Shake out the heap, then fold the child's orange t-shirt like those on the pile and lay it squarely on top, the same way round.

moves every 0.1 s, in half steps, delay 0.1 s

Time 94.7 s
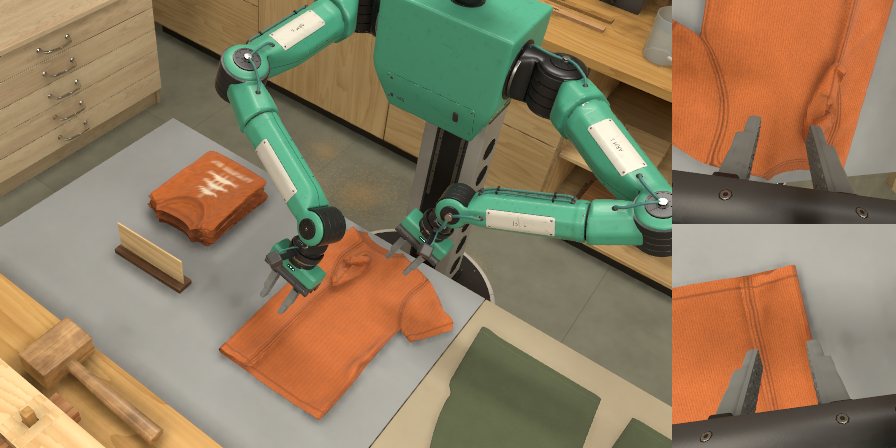C546 R490799484461591485426479564040e468721570 L558799513460591507424463553041e663719478

R504486571497520481500 L565484429489498494500e570476531
R504484571497520481500 L563484430489498494500
R504486571497520481500 L559486432489496494500
R504484571497520481500 L549486430489496494503
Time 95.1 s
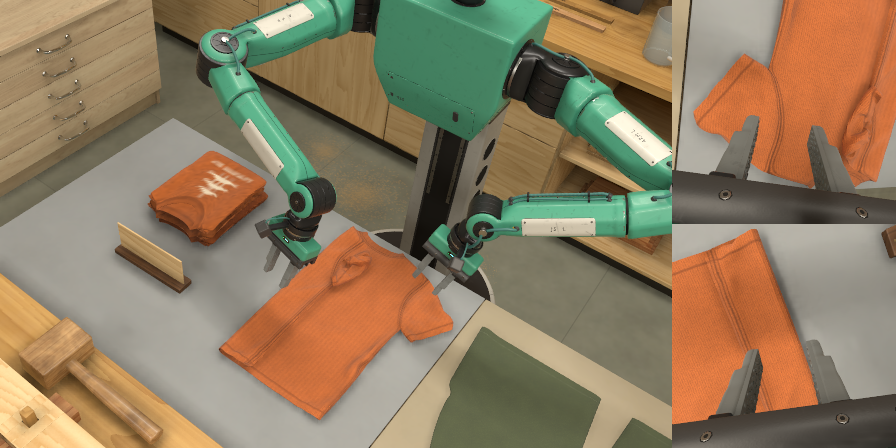C546 R491797499472595487434490574040e456720581 L572796497463593499422469555044e680715485

R512490567498520484500 L514492429488498496500
R524498556500522484500 L475498425488498498500e464488481
R535506550502522486500 L449502422488498498500
R542508547502524488497 L443502421486498498500
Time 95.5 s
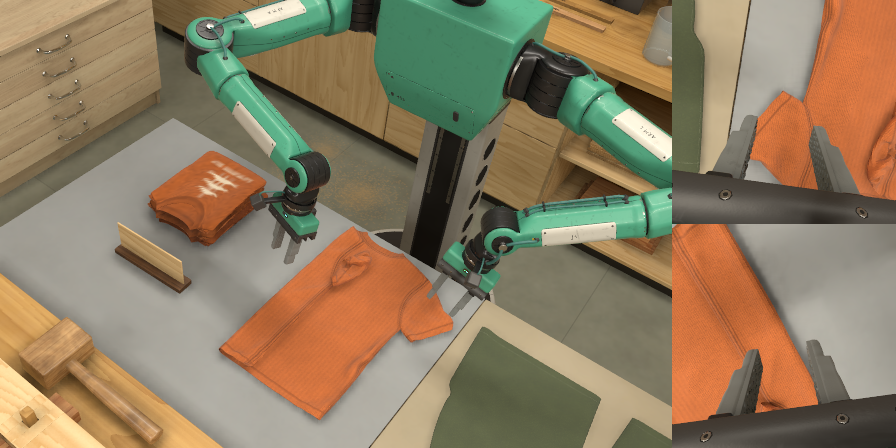C546 R493794511481597488443499582040e449720590 L577795484465593492421475556047e683714487

R548506545501524490497 L444502425486498500500
R550506546501524490500 L446502425486498500503
R550508548502524488500 L445500423486498500500e431496474
R546510547502524488500 L444502425488498500500e431496478
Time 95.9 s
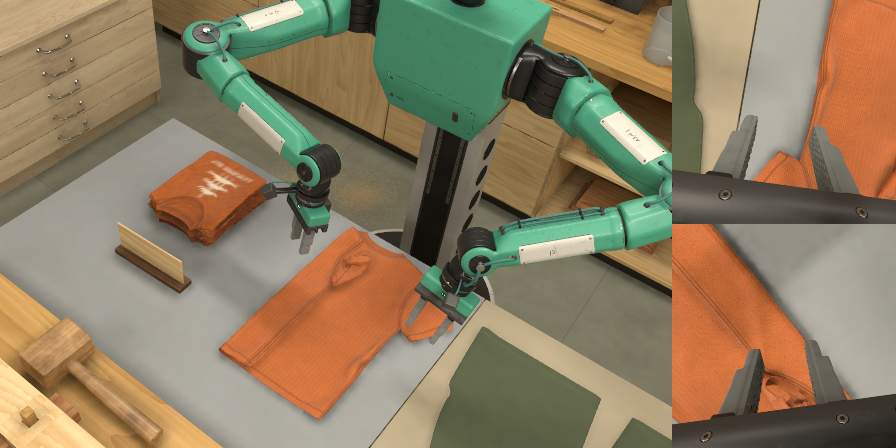C546 R504797521488599492461502592037e448723592 L563796464466592482420482557049e670714481

R546510545502524488500 L439508434488498500500e429502477
R546510545504524488500 L435514446488498500500e424512481
R550514534503522490500 L427522461490498501500e416510482
R555534524503518494500 L423534476492498501500
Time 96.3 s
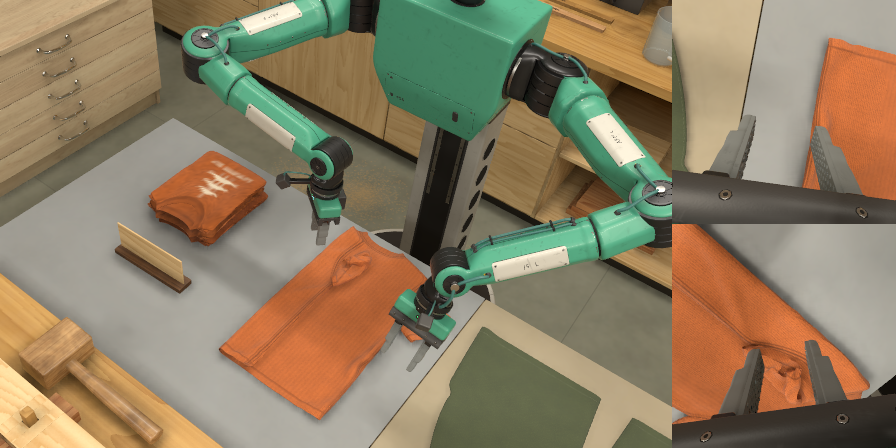C546 R512798529494600495476504597037e447727593 L552798451467591475419486557050e655713477

R557538512503514496500 L416532482492498501500
R557548510505512497500 L417540484492500501500
R554548506505514497500 L417538484492500501500
R556548506503514496500 L419538486494500501500e404530504
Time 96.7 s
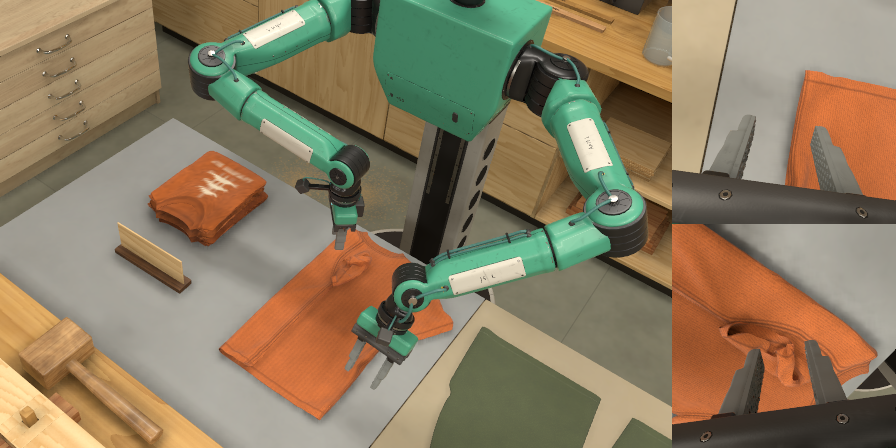C546 R524806534498600498489502599037e452735587 L536805445467589470418489557050e636719474

R540532506503508496500e525532481 L443526492494500499500e428522506
R518512505500504498500 L476510498e467514503
L497502504e494510501
Le496500501
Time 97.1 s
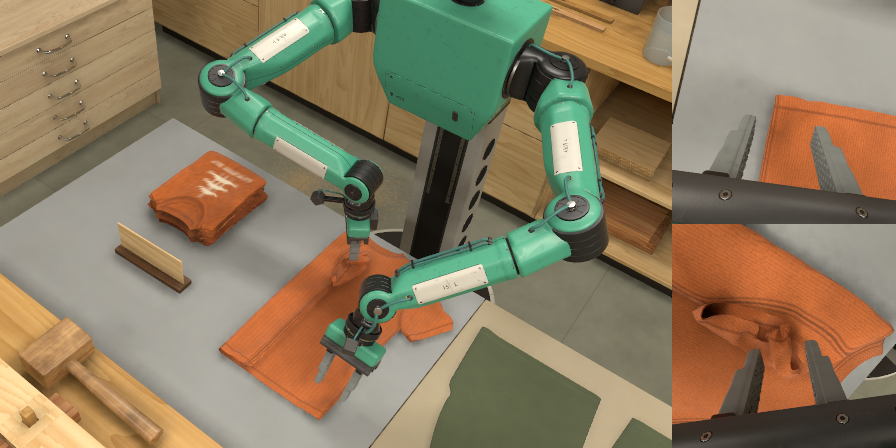C546 R533815534500600501497499600037e457741583 L521813442467588466419492557050e623723475

hold
hold
hold
hold
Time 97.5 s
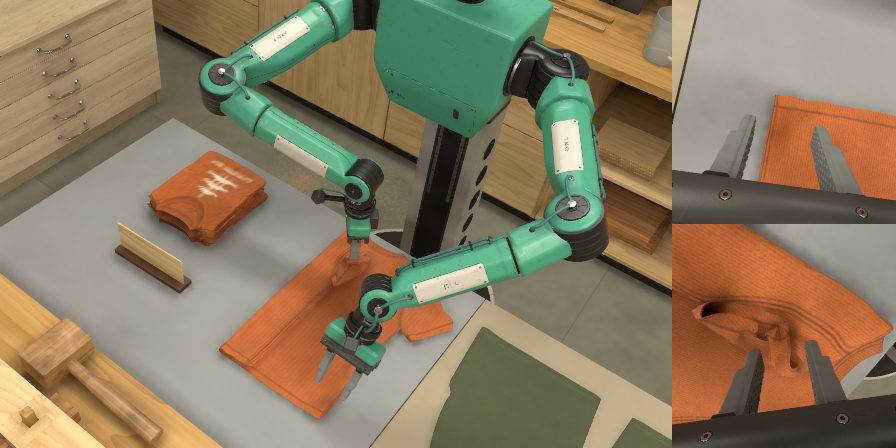C546 R534814534500600500497500600037e457740584 L521812442467588466419492557050e623723475

L502496500
R500498502
L502496500
hold
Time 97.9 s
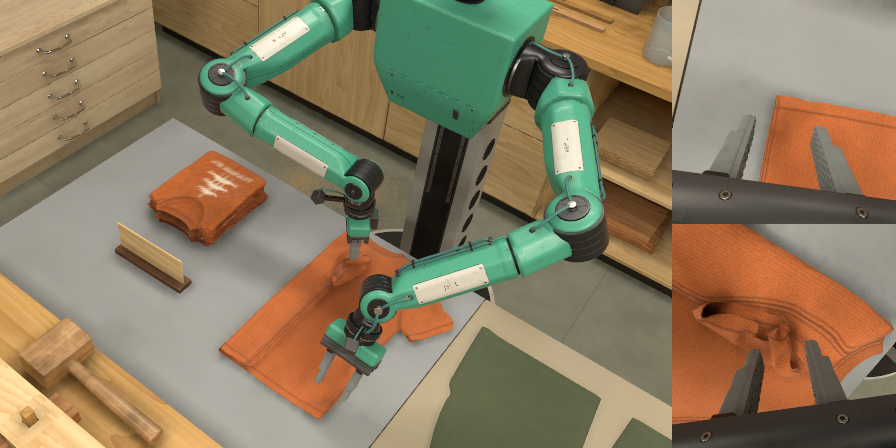C546 R533814534500600500497500600037e457740584 L522812442467588466419492557050e623723475

hold
R500512500
R498524500
R498530502
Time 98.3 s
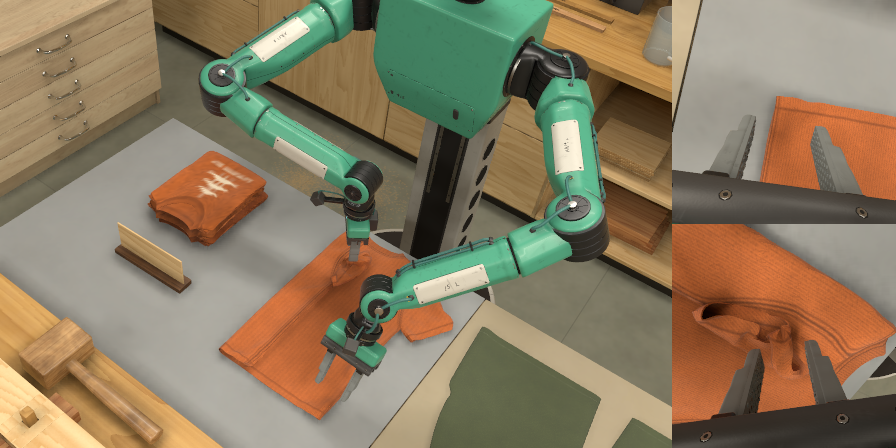C546 R533816534500600500497500600037e458741584 L522812442467588466419492557050e623723475

R496530501
R498530500
R498528500
R498516502
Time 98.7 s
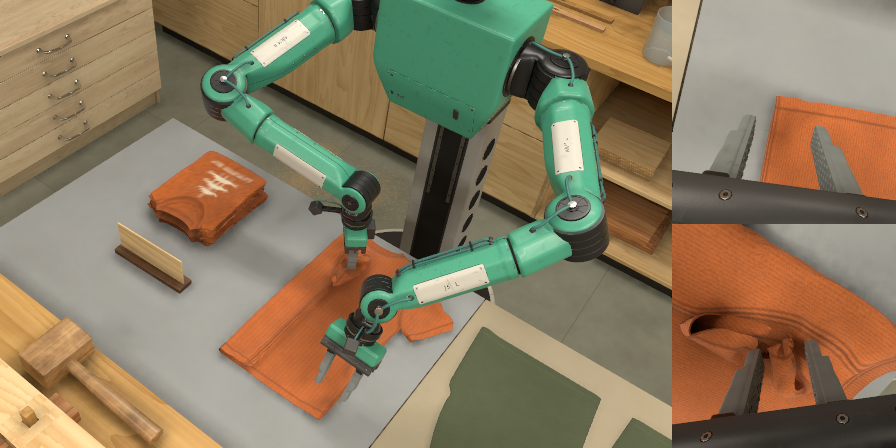C546 R533823533500600500497500600037e458744584 L522812442467588466419492557050e623723475

hold
R500500502500498500497
R502500502500498500490
R502498502
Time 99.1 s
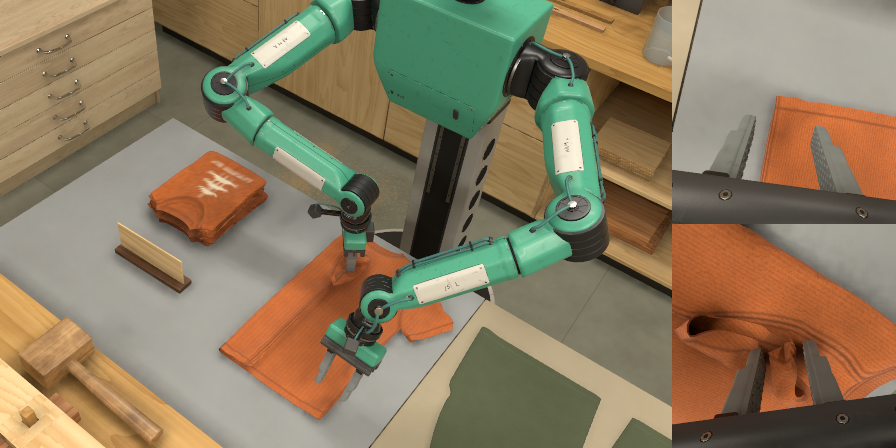C546 R532824533500600500496500600027e459745584 L522812442467588466419492557050e623723475

hold
R500498502
R500498502500502500492
hold
R500498502500500500497
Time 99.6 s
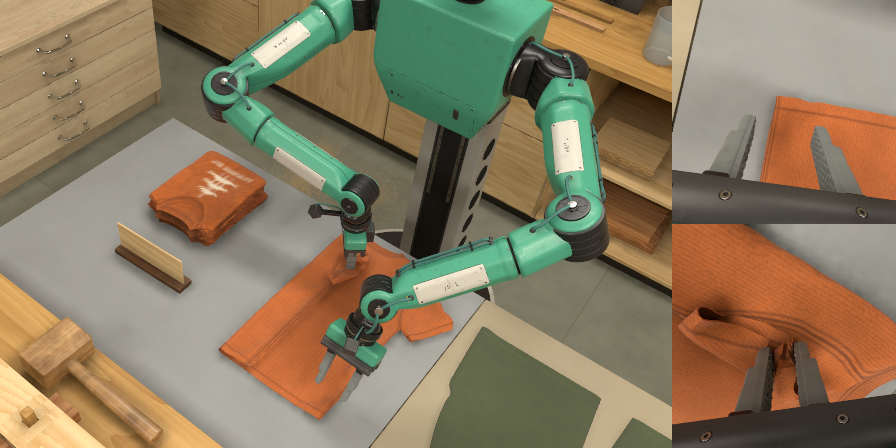C546 R532824533500600500497500600019e459745584 L522812442467588466419492557050e623723475

hold
hold
R500500502500500500494
hold
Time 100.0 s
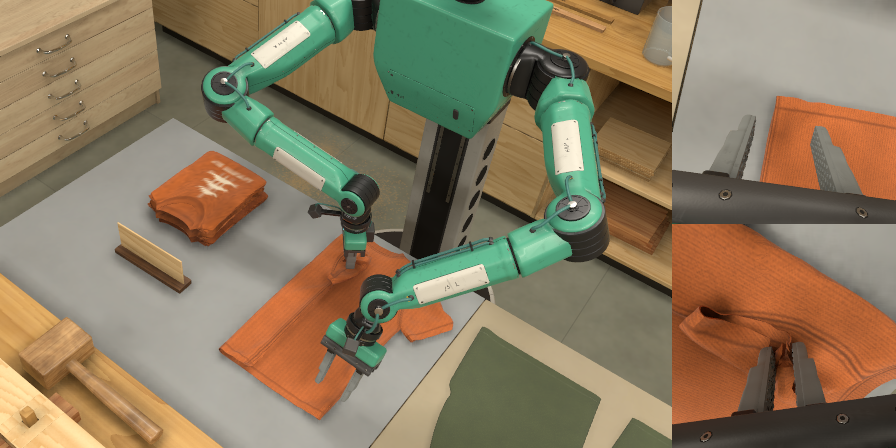C546 R532824533500600500497500600016e459745584 L522812442467588466419492557050e623723475

R502498502500500500497
hold
R500498502498500500505
R500500502498500500495
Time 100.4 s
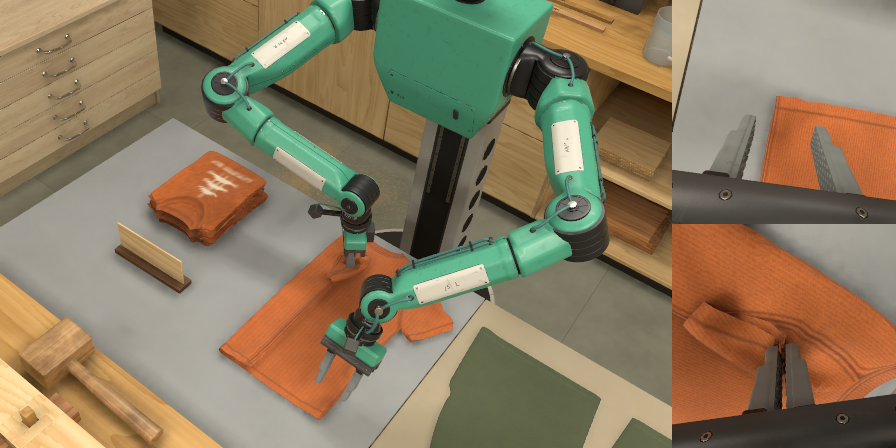C546 R533824533500600501497499600005e459745584 L522812442467588466419492557050e623723475

hold
hold
hold
hold
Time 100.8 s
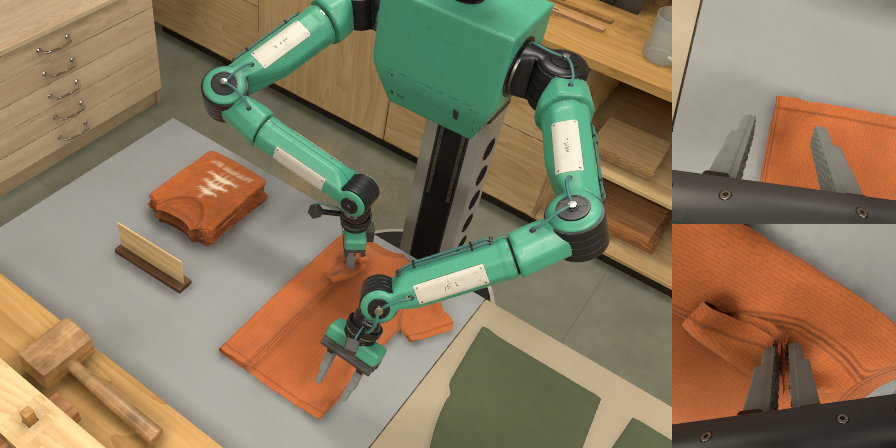C546 R532824533500600500497500600010e459746584 L522812442467588466419492557050e623723475

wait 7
R499500504
hold
R502500502
hold
hold
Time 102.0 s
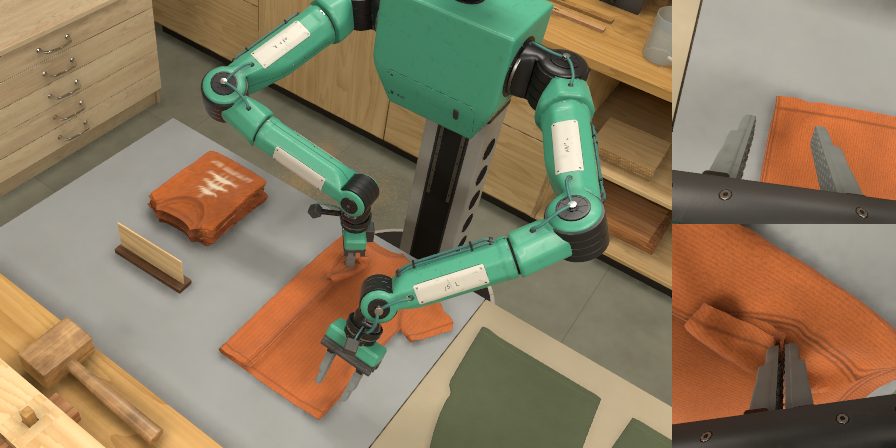C546 R533824533500600500497500600003e459746584 L522812442467588466419492557050e623723475

R502488502502500502500
R504478501503500505500
R511472496507500509500
R515474492508500511500
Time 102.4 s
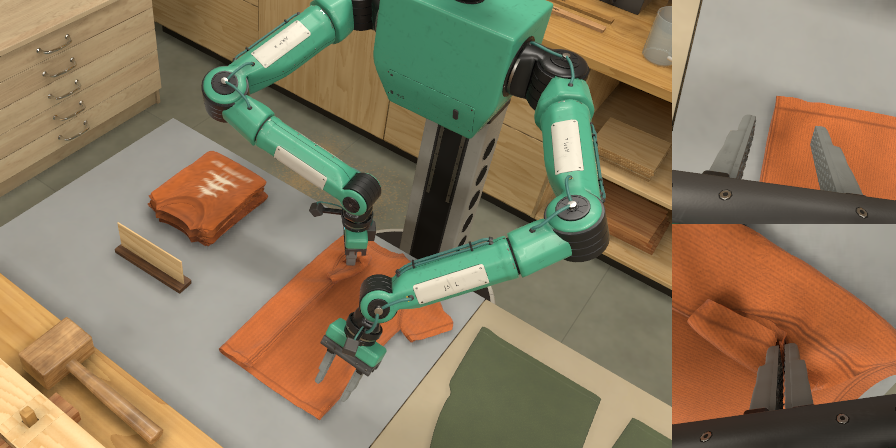C546 R533822533499600501497499600003e459744583 L522812442467588466419492557050e623723475

R520476491508500513500
R522480489508500513500
R526482488508500513500
R526486488510500514500
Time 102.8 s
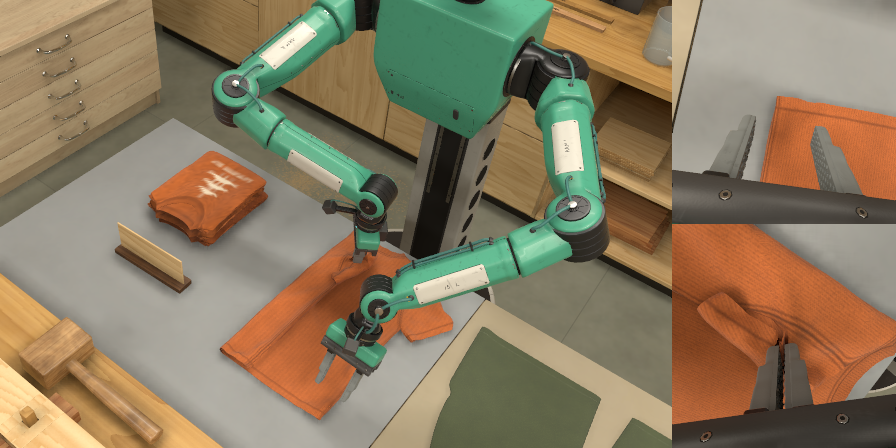C546 R537818531490599507497492600003e466741575 L522812442467588466419492557050e623723475

R528492488510500514500
R528498488508500513500
R526502488508500513500
R524506489508500513500
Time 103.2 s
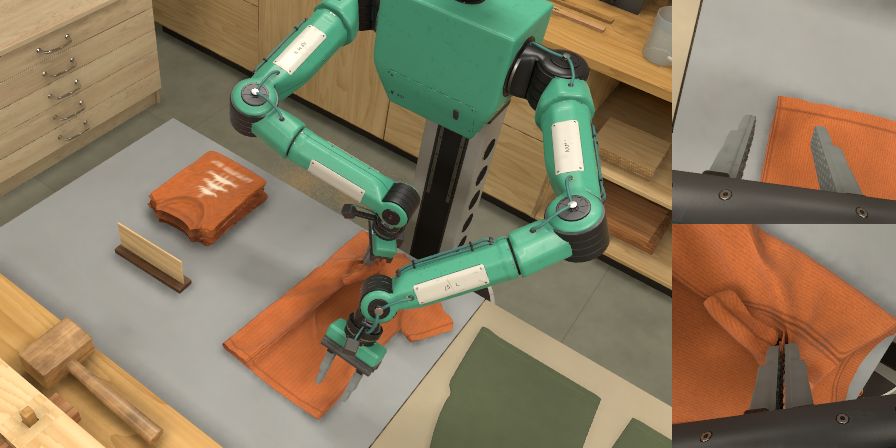C546 R543816528480597514498485599003e477740566 L522812442467588466419492557050e623723475

R520512491508498513500
R515516492508498513500
R511520496508500513500
R506520499508500511500
